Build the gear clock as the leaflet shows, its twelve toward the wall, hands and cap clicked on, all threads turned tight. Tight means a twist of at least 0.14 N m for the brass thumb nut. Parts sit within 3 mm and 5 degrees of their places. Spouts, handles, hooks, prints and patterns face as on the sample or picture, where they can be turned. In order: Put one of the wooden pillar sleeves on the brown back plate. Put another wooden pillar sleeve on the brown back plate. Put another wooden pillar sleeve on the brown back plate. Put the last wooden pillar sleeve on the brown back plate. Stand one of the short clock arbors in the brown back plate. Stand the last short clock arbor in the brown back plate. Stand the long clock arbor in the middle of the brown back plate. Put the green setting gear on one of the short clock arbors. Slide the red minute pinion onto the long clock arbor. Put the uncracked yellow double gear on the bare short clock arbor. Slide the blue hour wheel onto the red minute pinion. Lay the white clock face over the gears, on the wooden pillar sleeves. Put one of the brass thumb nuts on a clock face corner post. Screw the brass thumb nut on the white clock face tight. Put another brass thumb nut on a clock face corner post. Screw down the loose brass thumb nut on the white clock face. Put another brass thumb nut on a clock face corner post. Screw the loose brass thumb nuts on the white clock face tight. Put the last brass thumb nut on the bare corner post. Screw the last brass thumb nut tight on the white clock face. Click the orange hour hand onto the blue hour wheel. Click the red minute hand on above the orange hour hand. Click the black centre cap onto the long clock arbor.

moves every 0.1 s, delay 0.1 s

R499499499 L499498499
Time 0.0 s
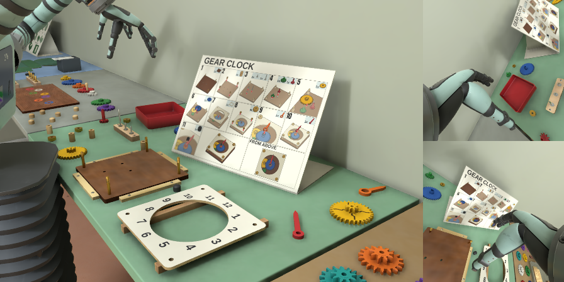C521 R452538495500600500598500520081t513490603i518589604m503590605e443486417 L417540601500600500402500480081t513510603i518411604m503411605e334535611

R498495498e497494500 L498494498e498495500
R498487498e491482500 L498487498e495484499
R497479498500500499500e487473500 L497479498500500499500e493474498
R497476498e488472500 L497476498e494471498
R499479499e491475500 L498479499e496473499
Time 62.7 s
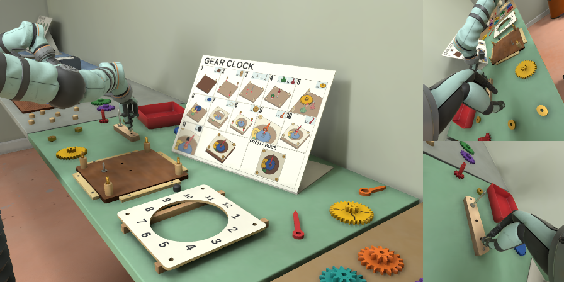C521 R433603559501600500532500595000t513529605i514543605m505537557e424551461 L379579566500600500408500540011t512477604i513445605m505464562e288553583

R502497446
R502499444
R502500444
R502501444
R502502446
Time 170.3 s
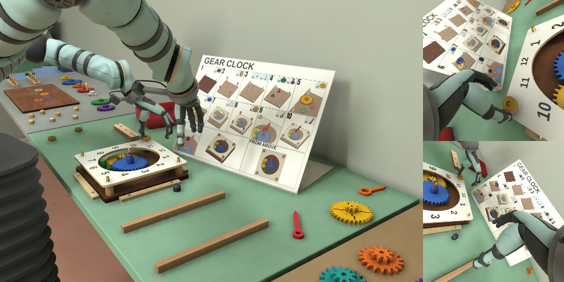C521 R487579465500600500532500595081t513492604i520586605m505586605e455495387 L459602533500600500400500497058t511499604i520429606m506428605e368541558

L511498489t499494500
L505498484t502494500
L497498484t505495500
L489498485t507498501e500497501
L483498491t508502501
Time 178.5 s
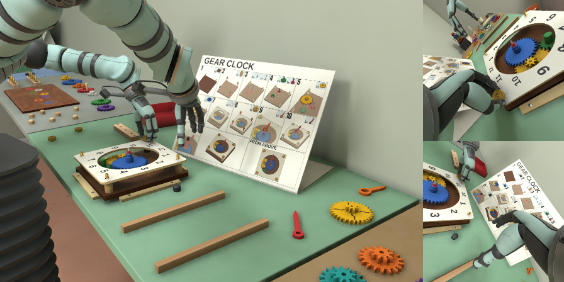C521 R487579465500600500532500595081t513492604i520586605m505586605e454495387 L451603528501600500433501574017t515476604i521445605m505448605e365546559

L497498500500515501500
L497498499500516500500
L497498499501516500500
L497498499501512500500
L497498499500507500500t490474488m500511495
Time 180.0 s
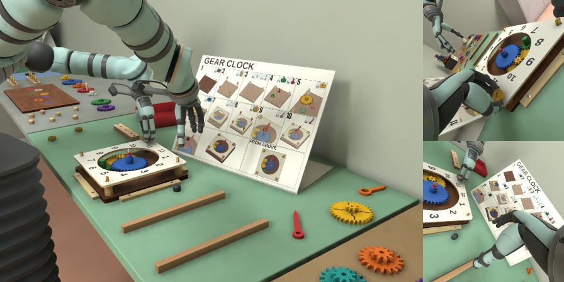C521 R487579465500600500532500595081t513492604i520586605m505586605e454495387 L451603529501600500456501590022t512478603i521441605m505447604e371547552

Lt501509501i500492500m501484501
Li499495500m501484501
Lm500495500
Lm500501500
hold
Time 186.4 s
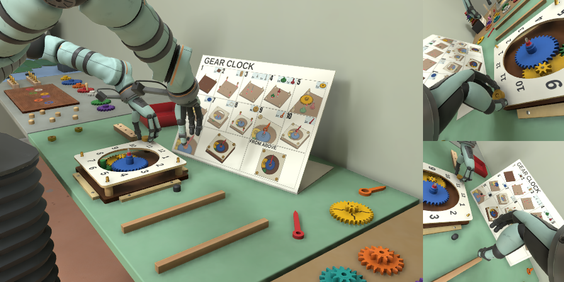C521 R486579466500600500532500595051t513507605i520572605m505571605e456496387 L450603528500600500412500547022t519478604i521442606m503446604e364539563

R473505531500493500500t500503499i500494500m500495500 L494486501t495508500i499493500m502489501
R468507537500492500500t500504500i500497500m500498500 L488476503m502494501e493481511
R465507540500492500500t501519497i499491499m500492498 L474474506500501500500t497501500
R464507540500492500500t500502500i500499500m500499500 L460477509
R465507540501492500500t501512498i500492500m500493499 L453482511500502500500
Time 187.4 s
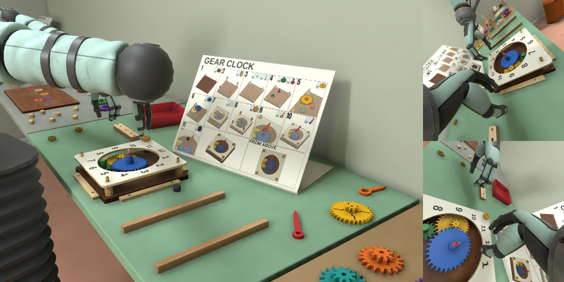C521 R452588504500600499504501600037t512515604i520564605m505564605e474534412 L418587535501600500414500550040t513487604i520434605m506434605e337524582

R465507539500492499500 L450489511500502501500
R465507539500491500500 L451489512
R465507539500491500500 L451490512500502501500
R466507539501492500500 L451490511
R467507539501492500500 L451489510500502501500
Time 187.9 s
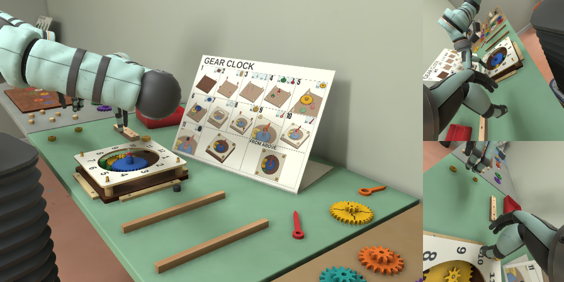C521 R431594528500600499486501599039t512514604i520565605m505565605e472551445 L389581541501600500415500553040t513487604i520434605m506434605e303516584

R466508538501492500500 L452490510
R466508538501492500500 L458492509500502501500
R467507538501492501500 L464495508
R468507538501492501500 L474500506
R468507539501491500500 L483503503
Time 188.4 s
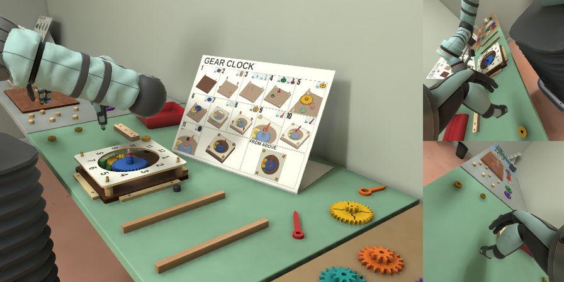C521 R411599550500600499470501595039t512513604i520565605m505565605e459556470 L366578546500600500417500555040t513487604i520434605m506434605e280510577

R468508539501491500500 L491502501
R469508538501492500500 L498500500500500500500
R469507536501490500500
R470507535501489501500 L500498498
R474508532501492501500
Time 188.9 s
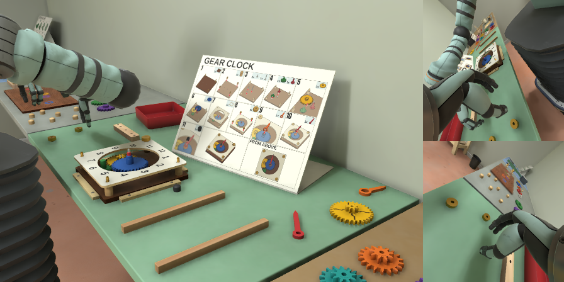C521 R392604571501600499453501588039t512513604i520565605m505565605e439556490 L363579547500600500417500555040t513487604i520434605m506434605e278510575

R479508526501496500500
R485509519
R491509512e480497510
R497504505e491497505
Re498499501
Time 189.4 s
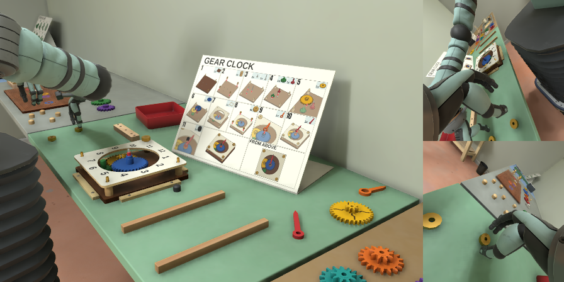C521 R382609583501600499447501585039t512513604i520565605m505565605e425554498 L362579547500600500417500555040t513487604i520434605m506434605e278510575

R501498499
hold
hold
hold
L501499498
L501499497
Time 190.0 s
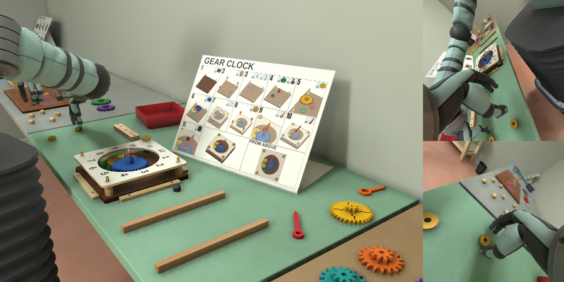C521 R382609583500600499448501585039t512513604i520565605m505565605e425554498 L363579547500600500417500555040t513487604i520434605m506434605e278510575

L501499497
hold
hold
R500502498t500503500i500497500m500497500
R500506498t500505500i500495500m500495500e498499501
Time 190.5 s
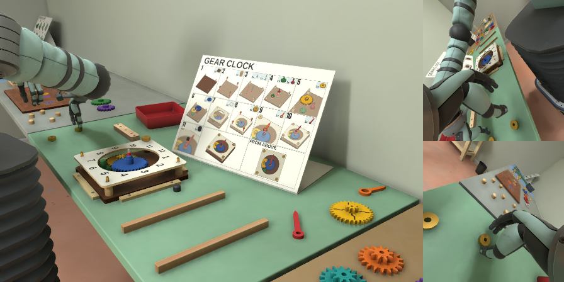C521 R383609583500600499448501585039t512513604i520565605m505565605e425554498 L363579547500600500417500555040t513487604i520434605m506434605e278510576

R500507498t500505500e498498502
R501506499t500504500i500495500m500495500e497499501
R500503499t500504500i500495500m500495500e497500501
R500500498t500504500i500495500m500495500e498500500 Le502497500
Rt500504500i500495500m500495500
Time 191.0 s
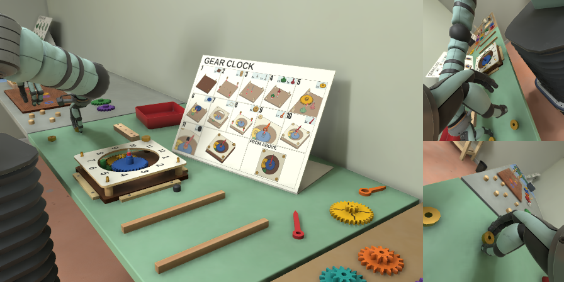C521 R383613583500600500448501585026t512519604i520558605m505558605e425554499 L363579547500600500417500555040t513487604i520434605m506434605e278510576

Rt500504500i500495500m500495500
Rt501500500i500499500m500499500
Rt501505499i499498499m500499499
Rt501509498i499497499m500498499
Rm500497499
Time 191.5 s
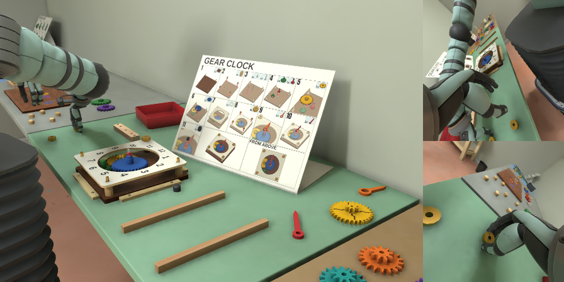C521 R383613583500600500448501585021t513521605i520555605m505554605e425554498 L363579547500600500417500555040t513487604i520434605m506434605e278509576

Rt500509498i500495499m500496499
hold
hold
hold
hold
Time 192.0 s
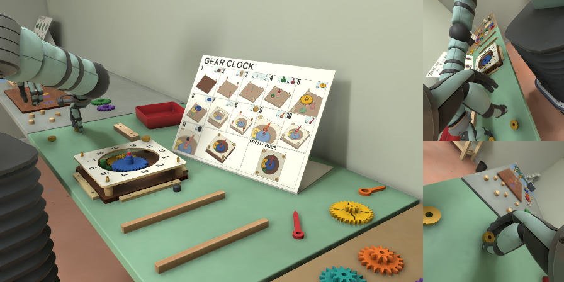C521 R383613583500600500448501585020t512522604i521555605m505554605e425554498 L363579547500600500417500555040t513487604i520434605m506434605e278509576

hold
hold
R506488491
R514478484
R524479474500501500500
R533484465500502500500
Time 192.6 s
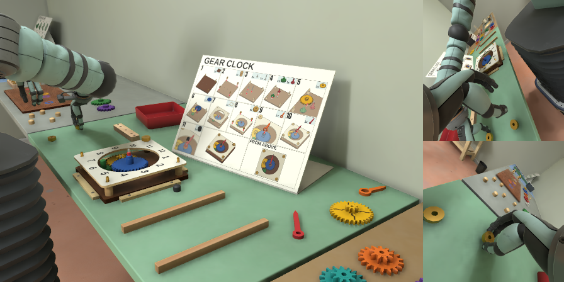C521 R387608579500600500448500585020t512522604i521555605m505554605e436552494 L363579547500600500417500555040t513487604i520434605m506434605e278509576

R536488461500502500500
R537490460
R537492460499502500500
R537493460
R537492461499502500500
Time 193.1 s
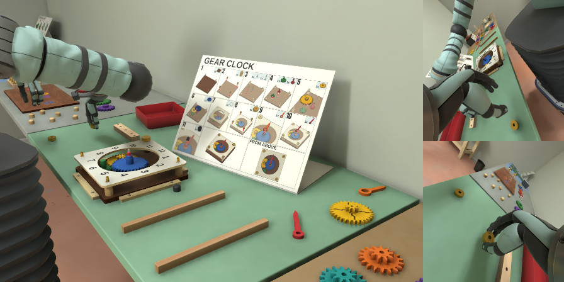C521 R407603559501600500452500587020t512522604i521555605m505554605e459551474 L363579547500600500417500555040t513487604i520434605m506434605e278509576

R537492461
R537493460500502501500
R537493460500502500500
R537493460499502500500t502508498
R537492460499502500500
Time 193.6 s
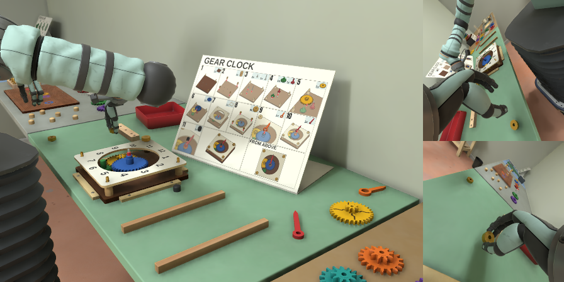C521 R428600538500600501455500589020t512522604i521555605m505554605e473546450 L363579547500600500417500555040t513487604i520434605m506434605e278509576

R537492460499502500500
R537493461500502500500
R537493461500502500500
R537492461499502500500
R537493461
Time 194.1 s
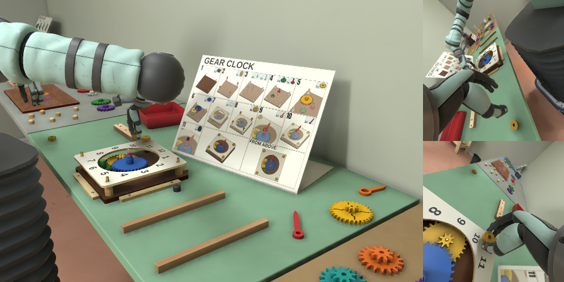C521 R450596517500600500459500591020t513522604i521555606m505554605e476536425 L363579547500600500417500555040t513487604i520434605m506434605e278509576

R536493462500502500500
R536494462500503500500
R535495462499503500500
R531498466
R527502472e494491484
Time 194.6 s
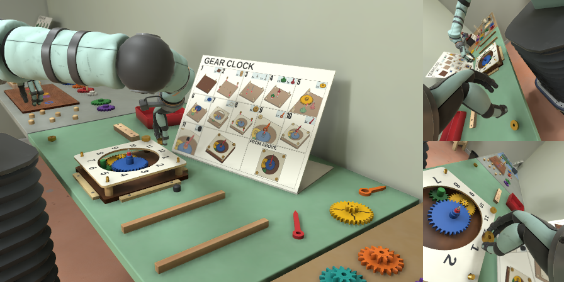C521 R470594497500600500463500593020t513522604i521555606m505554605e473527406 L363579546500600500417500555040t513487604i520434605m506434605e278509576

R518508481e497496492
R509511490
R503507496
R500501499500501499500
hold
